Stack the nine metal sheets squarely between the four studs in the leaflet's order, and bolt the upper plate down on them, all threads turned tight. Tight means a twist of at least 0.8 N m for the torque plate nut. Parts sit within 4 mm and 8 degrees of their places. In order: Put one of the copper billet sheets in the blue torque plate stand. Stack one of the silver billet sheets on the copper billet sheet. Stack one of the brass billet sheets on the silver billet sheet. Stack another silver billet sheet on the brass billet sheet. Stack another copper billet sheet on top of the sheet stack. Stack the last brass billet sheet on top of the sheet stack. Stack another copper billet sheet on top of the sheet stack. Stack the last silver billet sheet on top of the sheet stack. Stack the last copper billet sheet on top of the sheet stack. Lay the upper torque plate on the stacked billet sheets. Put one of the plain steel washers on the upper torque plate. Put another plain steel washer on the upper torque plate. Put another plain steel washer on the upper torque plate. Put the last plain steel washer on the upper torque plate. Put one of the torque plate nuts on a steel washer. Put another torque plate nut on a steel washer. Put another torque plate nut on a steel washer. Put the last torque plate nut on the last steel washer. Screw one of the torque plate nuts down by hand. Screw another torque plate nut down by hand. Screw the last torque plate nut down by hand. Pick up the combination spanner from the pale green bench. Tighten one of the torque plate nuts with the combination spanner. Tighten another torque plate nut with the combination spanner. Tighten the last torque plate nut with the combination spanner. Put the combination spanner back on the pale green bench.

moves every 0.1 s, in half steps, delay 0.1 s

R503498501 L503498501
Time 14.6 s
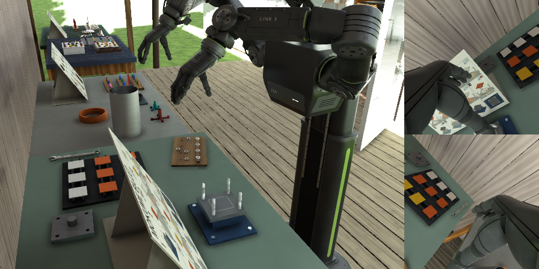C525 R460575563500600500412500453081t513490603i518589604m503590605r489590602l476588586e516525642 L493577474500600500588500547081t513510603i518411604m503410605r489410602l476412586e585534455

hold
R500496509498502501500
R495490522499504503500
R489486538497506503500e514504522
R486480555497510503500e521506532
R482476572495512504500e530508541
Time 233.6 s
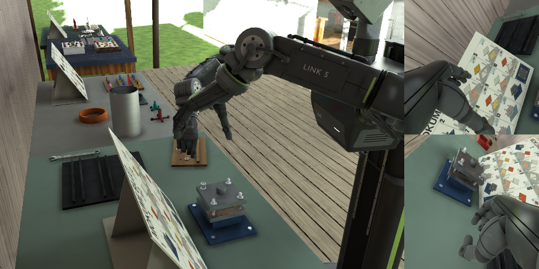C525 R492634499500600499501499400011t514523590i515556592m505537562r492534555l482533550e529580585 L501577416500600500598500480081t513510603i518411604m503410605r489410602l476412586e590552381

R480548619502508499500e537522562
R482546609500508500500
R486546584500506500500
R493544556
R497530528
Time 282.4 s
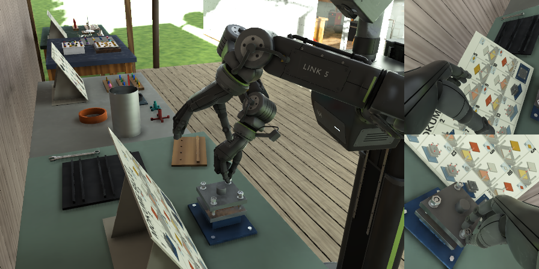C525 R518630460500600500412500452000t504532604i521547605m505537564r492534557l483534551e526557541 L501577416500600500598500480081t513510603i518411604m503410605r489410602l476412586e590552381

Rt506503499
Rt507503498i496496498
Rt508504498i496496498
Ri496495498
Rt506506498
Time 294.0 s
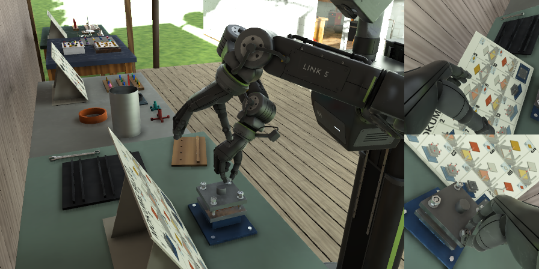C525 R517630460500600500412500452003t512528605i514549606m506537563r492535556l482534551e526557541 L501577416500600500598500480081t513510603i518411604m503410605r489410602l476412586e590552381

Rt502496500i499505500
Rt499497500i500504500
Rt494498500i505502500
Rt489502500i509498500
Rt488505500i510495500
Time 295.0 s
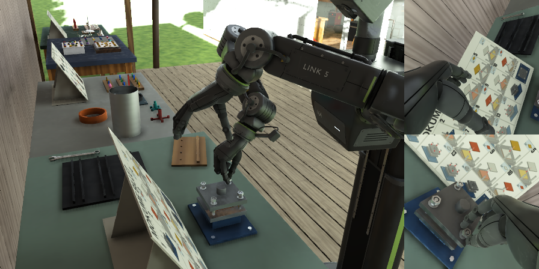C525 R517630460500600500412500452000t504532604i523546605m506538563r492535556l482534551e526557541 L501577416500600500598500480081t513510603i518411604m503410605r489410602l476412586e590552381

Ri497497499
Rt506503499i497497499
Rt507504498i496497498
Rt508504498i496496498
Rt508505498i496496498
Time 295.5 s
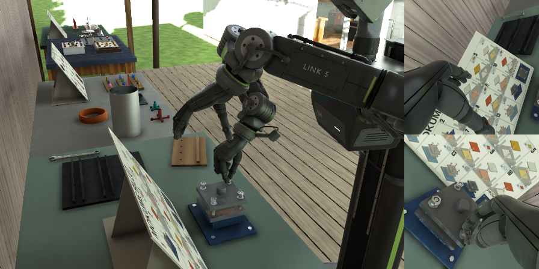C525 R517630459500600500412500452000t506530605i519548606m506538563r492535556l482534551e526557541 L501577416500600500598500480081t513510603i518411604m503410605r489410602l476412586e590552381

Rt508506498i497495498
hold
hold
Rt503499500i499502500
Rt503496500i499505500
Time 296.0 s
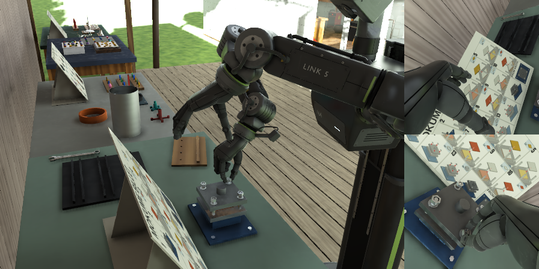C525 R517630460500600500412500452003t513528605i514550606m506538563r492535556l482534551e526557541 L501577416500600500598500480081t513510603i518411604m503410605r489410602l476412586e590552381

Rt502496500
Rt496497500i502503500
Rt491501500i508500500
Rt488504500i511496500
Rt491506500i509494500
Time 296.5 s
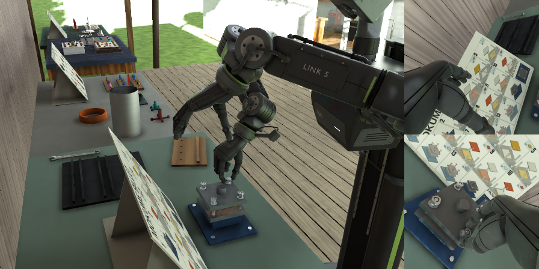C525 R517630459500600500412500452009t511524605i516554606m506538563r492535556l482534551e526557541 L501577416500600500598500480081t513510603i518411604m503410605r489410602l476412586e590552381

Rt497507499i503494499
Rt503507499i498493499
Rt506508499i495492498
Rt506504500i496495499
hold
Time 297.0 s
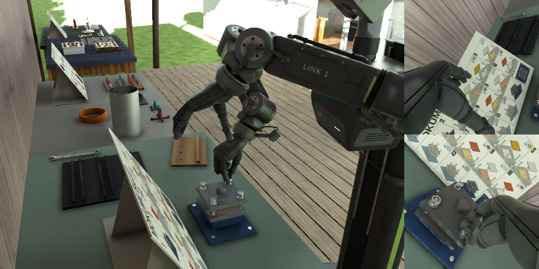C525 R517630460500600500412500452000t504532604i522546605m506538563r492535556l482534551e526557541 L501577416500600500598500480081t513510603i518411604m503410605r489410602l476412586e590552381

Rt506503500i497497499
Rt507503499i497497499
Ri496497498
Rt508504498i496496498
Rt508505498i496496498
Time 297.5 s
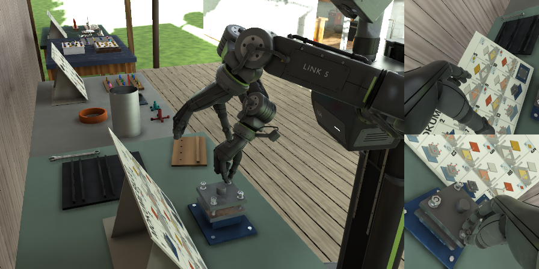C525 R517630459500600500412500452000t507530605i519548606m506538563r492535556l482534551e526557541 L501577416500600500598500480081t513510603i518411604m503410605r489410602l476412586e590552381

Ri497495498
Rt506507498
Rt503500500i498501500
Rt503497500i499504500
Rt502496500i499505500
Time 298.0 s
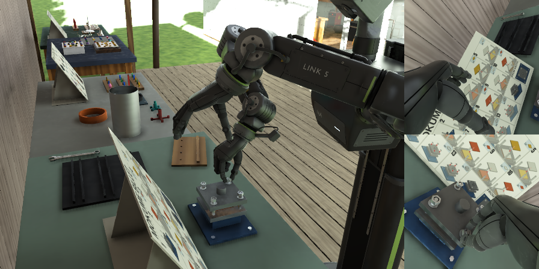C525 R517630460500600500412500452003t513528605i513550606m506538563r492535556l482534551e526557541 L501577416500600500598500480081t513510603i518411604m503410605r489410602l476412586e590552381

Rt499497500i501504500
R502500504t493499500i506501500
Rt488503500i510497500
Rt488505500i510495500
Rt494506500i505494500
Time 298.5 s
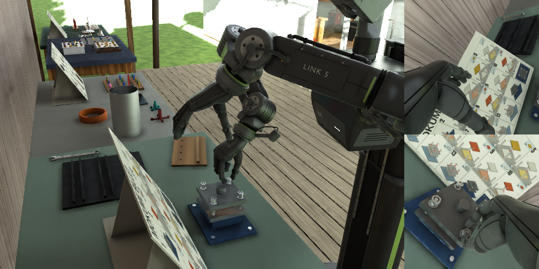C525 R517630460500600500412500452008t508525605i519554606m506538563r492535556l482534551e526557541 L501577416500600500598500480081t513510603i518411604m503410605r489410602l476412586e590552381

Rt501507499i500493499
Rt506508499i496492499
Rt507507499i496493498
Rt506503500i497496499
Ri497496498
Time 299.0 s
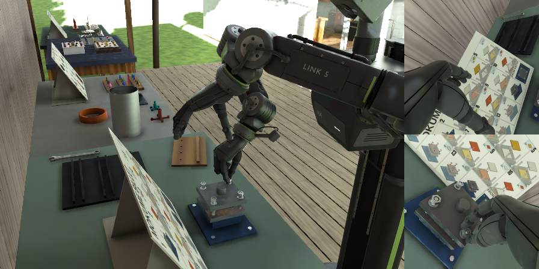C525 R517630460500600500412500452000t504533605i522546606m506538563r492535556l482534551e526557541 L501577416500600500598500480081t513510603i518411604m503410605r489410602l476412586e590552381

Rt506503499i496497498
Rt507503498
Rt507504498i496496498
Rt507504498i496495498
Rt507505498i496495498
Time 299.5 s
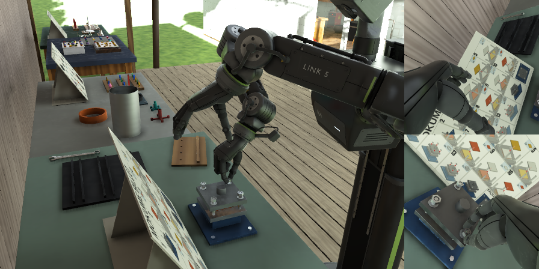C525 R517630460500600500412500452001t508530604i518549606m506538563r492535556l482534551e526557541 L501577416500600500598500480081t513510603i518411604m503410605r489410602l476412586e590552381

Rt507506498
hold
Rt503498500i500502500
Rt502496500i499505500
Rt500496500
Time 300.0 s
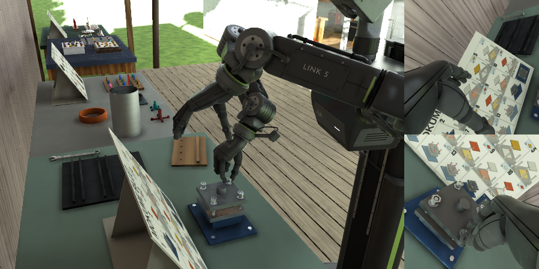C525 R517630460500600500412500452004t514528604i513550606m506538563r492535556l482534551e526557541 L501577416500600500598500480081t513510603i518411604m503410605r489410602l476412586e590552381

Rt495498500i504503500
Rt490501500i509499500
Rt488504500i511495500
Rt492506500i508494500
Rt498507500i502494500
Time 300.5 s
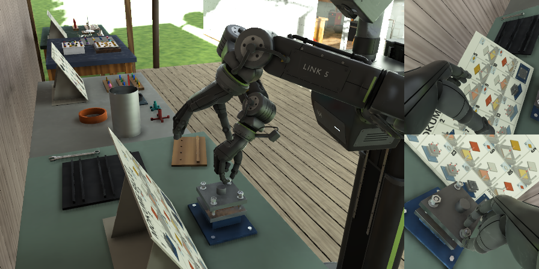C525 R517630460500600500412500452007t506526605i521553606m506538563r492535556l482534551e526557541 L501577416500600500598500480081t513510603i518411604m503410605r489410602l476412586e590552381

Rt504508500i497493499
Rt506508499i495492498
Rt506504500i496495499
hold
Rt506503499i497496498
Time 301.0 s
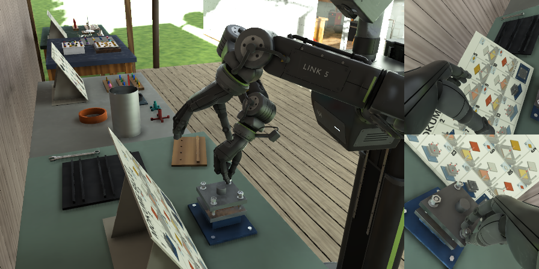C525 R517630460500600500412500452000t505533605i521546606m506538563r492535556l482534551e526557541 L501577416500600500598500480081t513510603i518411604m503410605r489410602l476412586e590552381

Rt507503499i497496498
Rt507503498i496496498
Rt508504498i496496498
Ri496495498
Rt507506498
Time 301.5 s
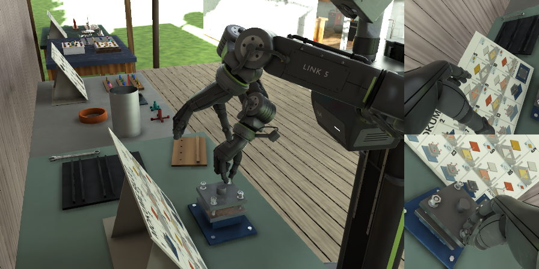C525 R517630460500600500412500452001t509529605i517549606m506538563r492535556l482534551e526557541 L501577416500600500598500480081t513510603i518411604m503410605r489410602l476412586e590552381

hold
Rt503499500i498501500
Rt503496500i499504500
Rt502496500i499505500
Rt498497500i502503500
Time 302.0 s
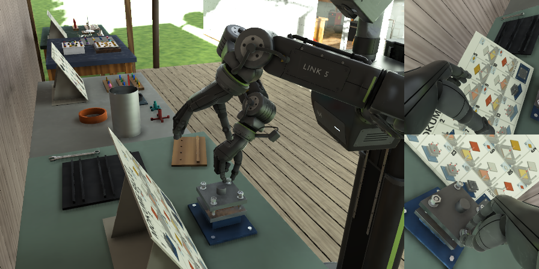C525 R517630460500600500412500452005t514527605i513551606m506538563r492535556l482534551e526557541 L501577416500600500598500480081t513510603i518411604m503410605r489410602l476412586e590552381

Rt492500500i507500500
Rt488504500i510497500
Rt489506500i510495500
Rt495506499i504494499
Rt502507499i499493499
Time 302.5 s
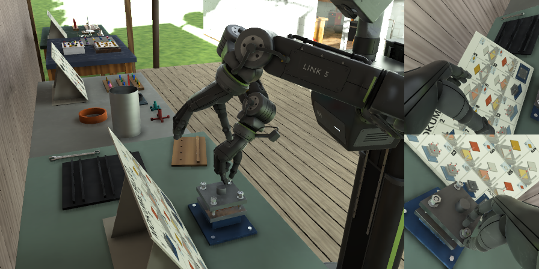C525 R517630460500600500412500452005t504527605i523552606m506538563r492535556l482534551e526557541 L501577416500600500598500480081t513510603i518411604m503410605r489410602l476412586e590552381

Rt506508499i495492498
Rt507505500
Ri497496499
Rt506503500i497496499
Rt506503499i496496498
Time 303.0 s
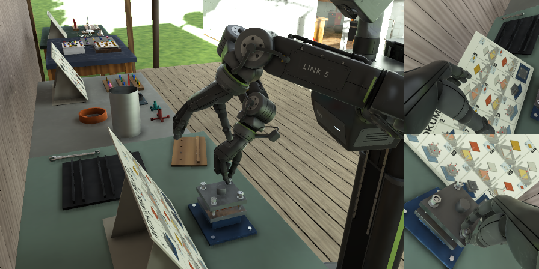C525 R517630460500600500412500452000t505532605i521547606m506538563r492535556l482534551e526557541 L501577416500600500598500480081t513510603i518411604m503410605r489410602l476412586e590552381

Rt507503499i496496498
Rt507504498i496496498
Rt507505498i496495498
Rt507506498
Rt506506498
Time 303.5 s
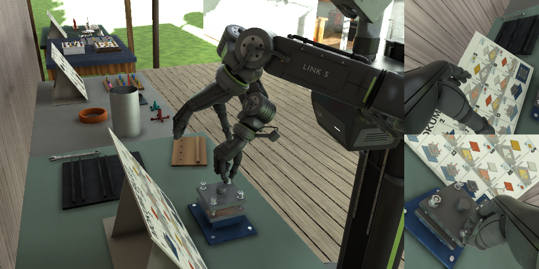C525 R517630460500600500412500452002t509529605i516549606m506538563r492535556l482534551e526557541 L501577416500600500598500480081t513510603i518411604m503410605r489410602l476412586e590552381

Rt504500500i499500500
Rt503497500i499503500
Rt503496500i499505500
Rt499497500i500504500
Rt494498500i505502500
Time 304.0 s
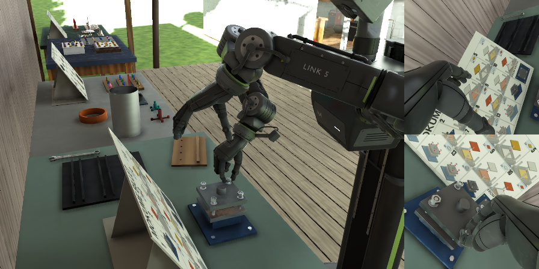C525 R517630460500600500412500452007t515526605i513552606m506538563r492535556l482534551e526557541 L501577416500600500598500480081t513510603i518411604m503410605r489410602l476412586e590552381

Rt489502500i510498500
Rt488505500i511495500
Rt493506499i507494499
Rt499507499i500493499
Rt505508499i496492498
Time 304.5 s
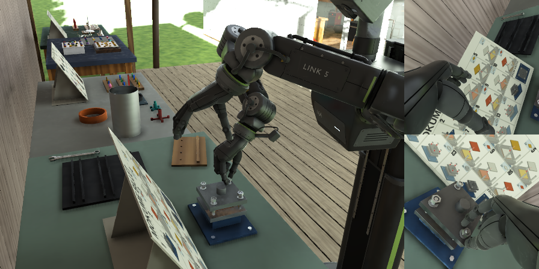C525 R517630460500600500412500452003t502528605i525550606m506538563r492535556l482534551e526557541 L501577416500600500598500480081t513510603i518411604m503410605r489410602l476412586e590552381

Rt506507499i495493498
Rt506504500i497496499
Rt506503500i497496499
Ri497496499
Rt507503499i496496498
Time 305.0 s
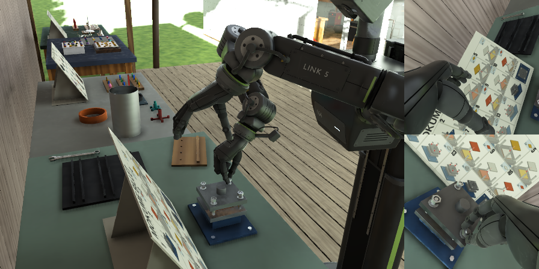C525 R517630460500600500412500452000t505532605i521547606m506538563r492535556l482534551e526557541 L501577416500600500598500480081t513510603i518411604m503410605r489410602l476412586e590552381

Rt507503498i495496498
Rt508504498
Rt507505498i496495498
Rt507506498
hold
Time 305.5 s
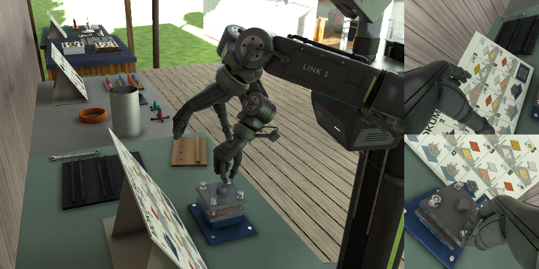C525 R517630460500600500412500452002t511529605i515549606m506538563r492535556l482534551e526557541 L501577416500600500598500480081t513510603i518411604m503410605r489410602l476412586e590552381

Rt503499500i500502500
Rt502496500i500505500
Rt500496500
Rt496497500i503503500
Rt491500500i508499500
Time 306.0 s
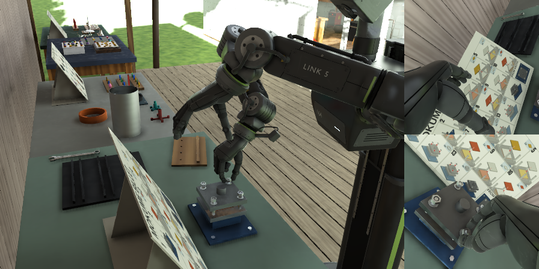C525 R517630460500600500412500452008t515525605i513553606m506538563r492535556l482534551e526557541 L501577416500600500598500480081t513510603i518411604m503410605r489410602l476412586e590552381

Rt488504500i510496500
Rt491506500i508494500
Rt497507500i503494500
Rt503508499i498493499
Rt506508499i495492498
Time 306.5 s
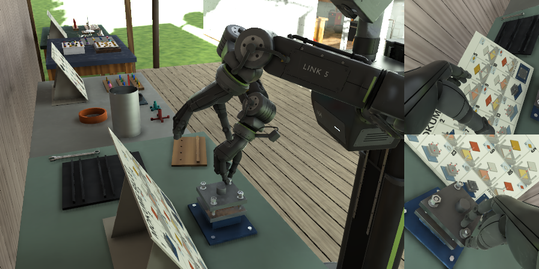C525 R517630460500600500412500452002t502529605i524549606m506538563r492535556l482534551e526557541 L501577416500600500598500480081t513510603i518411604m503410605r489410602l476412586e590552381

Rt506504500i496495499
hold
Rt506503499i497496498
Rt506503499
Rt507503498i496496498
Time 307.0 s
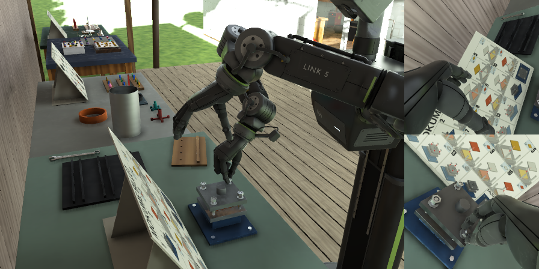C525 R517630460500600500412500452000t506532605i521547606m506538563r492535556l482534551e526557541 L501577416500600500598500480081t513510603i518411604m503410605r489410602l476412586e590552381

Rt508504498i496496498
Ri496495498
Rt507506498i497495498
hold
Rt504500500i498501500
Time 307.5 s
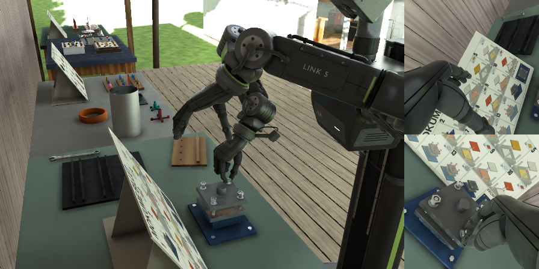C525 R517630460500600500412500452003t511528605i515550606m506538563r492535556l482534551e526557541 L501577416500600500598500480081t513510603i518411604m503410605r489410602l476412586e590552381

Rt503497500i499504500
Rt502496500i499505500
Rt498497500i501503500
Rt493499500i506501500
Rt489503500i510497500
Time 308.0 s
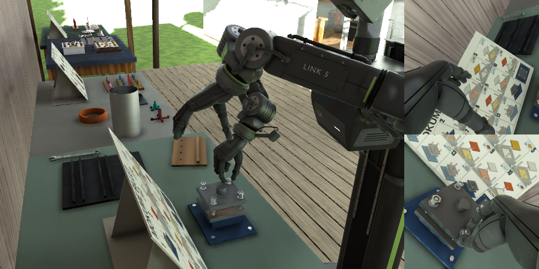C525 R517630460500600500412500452009t514525605i513554606m506538563r492535556l482534551e526557541 L501577416500600500598500480081t513510603i518411604m503410605r489410602l476412586e590552381

Rt489505500i510495500
R503500501t494506500i505494500
Rt501507499i500493499
Rt505508499i496492498
Rt506507499i496493498
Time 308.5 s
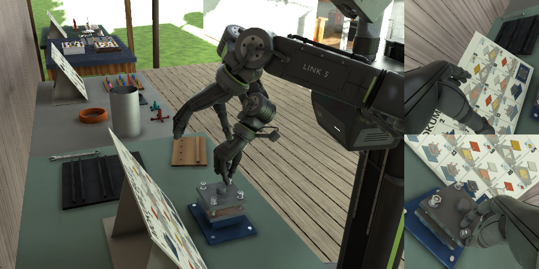C525 R518630460500600500412500452000t503530605i524548606m506538563r492535556l482534551e526557541 L501577416500600500598500480081t513510603i518411604m503410605r489410602l476412586e590552381

Rt506504500i497496499
Rt506503500i497497499
Rt507503499i497497498
Ri496497498
Rt508504498i496496498
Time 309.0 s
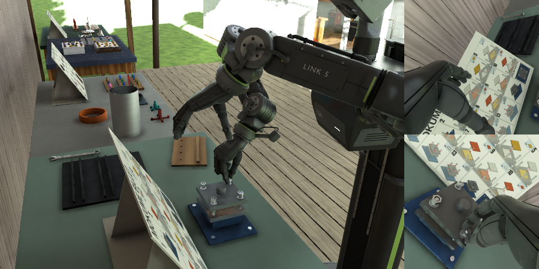C525 R518630459500600500412500452000t506531605i520547606m506538563r492535556l482534551e526557541 L501577416500600500598500480081t513510603i518411604m503410605r489410602l476412586e590552381

Rt508505498i496496498
R502498504t508505498i497495498
Rt507506498
hold
Rt503498500i499502500
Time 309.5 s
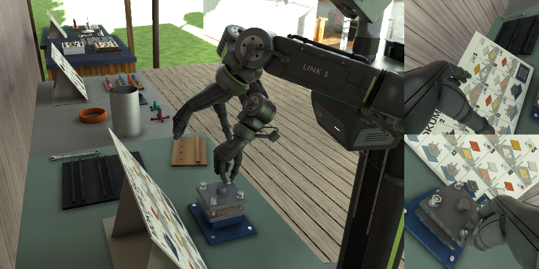C525 R517630460500600500412500452003t512528605i514550606m506538563r492535556l482534551e526557541 L501577416500600500598500480081t513510603i518411604m503410605r489410602l476412586e590552381

Rt502496500i498505500
Rt500496500
Rt495498500i504503500
Rt490501500i509499500
Rt488505500i511495500
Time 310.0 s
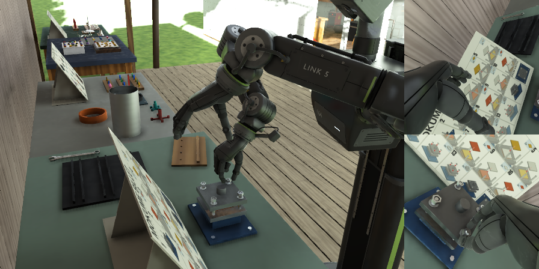C525 R518630460500600500412500452009t513524605i514554606m506538563r492535556l482534551e526557541 L501577416500600500598500480081t513510603i518411604m503410605r489410602l476412586e590552381

Rt492506500i508494500
Rt498507500i502494500
Rt504507499i497493499
Rt506507499i495492498
Rt506504500i496495499
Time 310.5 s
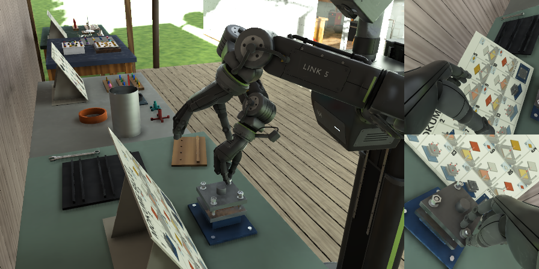C525 R517630460500600500412500452000t504532605i523547606m506538563r492535556l482534551e526557541 L501577416500600500598500480081t513510603i518411604m503410605r489410602l476412586e590552381

Ri497496499
Rt506503499i497496498
Rt507503499i497496498
Rt507503498i496496498
Rt508504498i496496498
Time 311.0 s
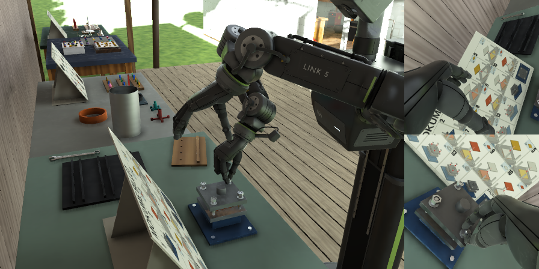C525 R517630460500600500412500452000t506531605i520547606m506538563r492535556l482534551e526557541 L501577416500600500598500480081t513510603i518411604m503410605r489410602l476412586e590552381

Ri496495498
Rt507506498
Ri498494498
Rt503499500i498501500
Rt503496500i499504500
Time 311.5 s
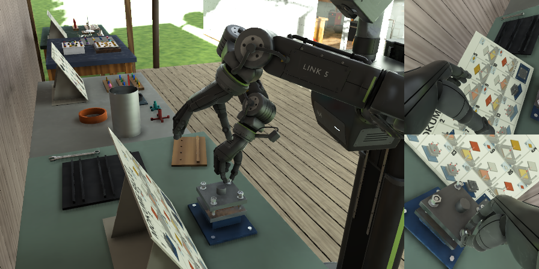C525 R517630460500600500412500452003t513528605i514550606m506538563r492535556l482534551e526557541 L501577416500600500598500480081t513510603i518411604m503410605r489410602l476412586e590552381

Rt502496500i500505500
Rt497497500i502503500
Rt492500500i507500500
Rt488503500i510496500
Rt489506500i509495500
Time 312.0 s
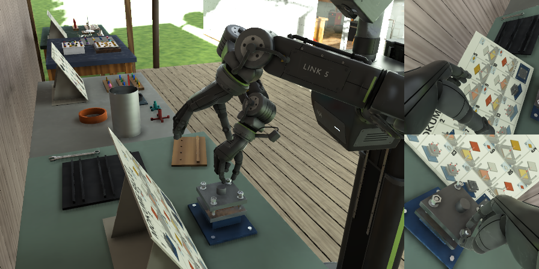C525 R517630460500600500412500452009t511524605i516554606m506538563r492535556l482534551e526557541 L501577416500600500598500480081t513510603i518411604m503410605r489410602l476412586e590552381

Rt495506499i504494499
Rt502507500i499493499
Rt506508499i496492498
Rt507505500i496495499
hold
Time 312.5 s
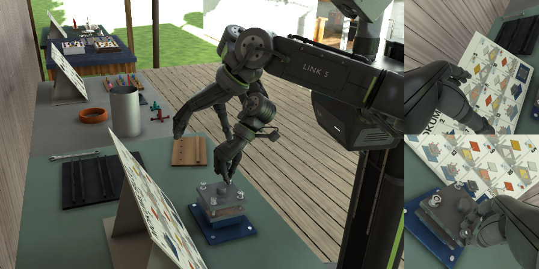C525 R517630460500600500412500452000t504532605i522546605m506538563r492535556l482534551e526557541 L501577416500600500598500480081t513510603i518411604m503410605r489410602l476412586e590552381

Rt506503499
Rt506503499i496496498
Rt507503499i496496498
Rt507504499i495496498
Rt507505498i496495498
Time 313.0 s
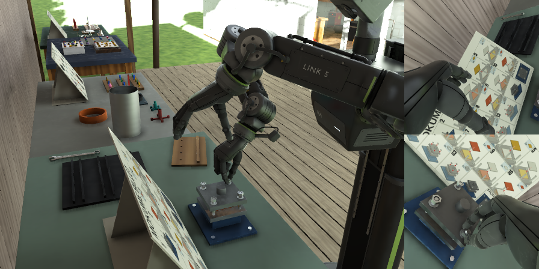C525 R517630460500600500412500452000t507530605i519548606m506538563r492535556l482534551e526557541 L501577416500600500598500480081t513510603i518411604m503410605r489410602l476412586e590552381

Rt507506498
Rt507506498
Rt504500500i499500500
Rt503498500i499503500
Rt502496500i499505500
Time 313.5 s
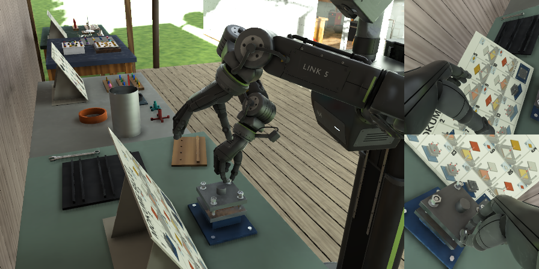C525 R517630460500600500412500452003t513528605i514550606m506538563r492535556l482534551e526557541 L501577416500600500598500480081t513510603i518411604m503410605r489410602l476412586e590552381

Rt499496499
R501500502t494498500i505502500
Rt489502500i509498500
Rt488505500i511495500
Rt493507499i507494499
